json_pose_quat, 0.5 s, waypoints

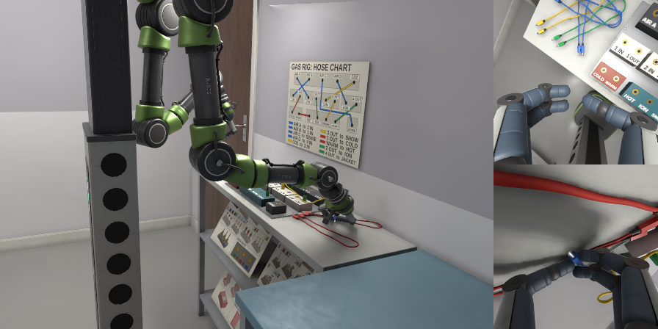R 577 -157 858, 41 58 -71, -57 77 30, 0, tips 0 -10 129, 12 12 131, -12 2 128. L 358 339 1060, 11 33 -94, 48 -84 -24, 16, tips 0 17 129, 12 -16 131, -12 -16 130. Base. Camera -215 -1118 1334, 41 88 -24, 91 -42 3
{"right": {"position": [0.577, -0.157, 0.858], "rotation": [0.293, -0.236, 0.893, 0.247], "gripper": 0.000, "thumb": [0.000, -0.010, 0.129], "index": [0.012, 0.012, 0.131], "middle": [-0.012, 0.002, 0.128]}, "left": {"position": [0.358, 0.339, 1.060], "rotation": [0.148, -0.955, -0.238, -0.093], "gripper": 0.016, "thumb": [0.000, 0.017, 0.129], "index": [0.012, -0.016, 0.131], "middle": [-0.012, -0.016, 0.130]}, "base": [0.000, 0.000, 0.000]}

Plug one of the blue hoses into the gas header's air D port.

{"right": {"position": [0.570, -0.165, 0.872], "thumb": [0.000, -0.009, 0.129], "index": [0.012, 0.008, 0.129], "middle": [-0.012, 0.004, 0.130]}, "left": {"index": [0.012, -0.017, 0.130], "middle": [-0.012, -0.016, 0.131]}}
